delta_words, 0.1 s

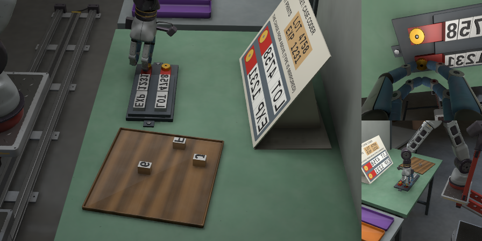R -120 885 1447, -13 99 2, -17 0 -99, 18, tips 18 -17 146, 18 18 147, -18 6 142, -18 -6 142. Camera 927, 0 60 80, 100 1 0

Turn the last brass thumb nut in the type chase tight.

R right 3 away 7 cw 29 close 15t500514494i500477491m500490495r500509496
